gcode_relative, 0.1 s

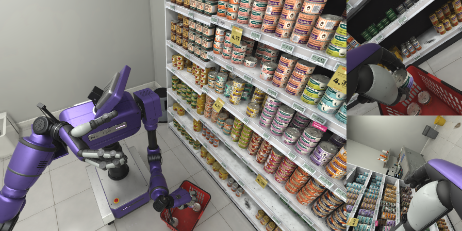R 629 -23 1385, 29 95 15, 93 -24 -27, 168, tips 26 -19 216, 37 182 218, 7 183 219, -22 184 213, -49 181 180. L 667 357 358, 1 24 -97, 4 -97 -24, 74, tips 21 -77 214, 38 -176 219, 5 -180 219, -16 -58 118, -35 -60 106. Camera 1220 -111 1968, -64 39 -66, 52 85 0

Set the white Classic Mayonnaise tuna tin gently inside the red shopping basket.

T2 G91 G1 X2.1 Y-3.4 Z-7.0 A-0.8 B0.8 C0.8 S59.5
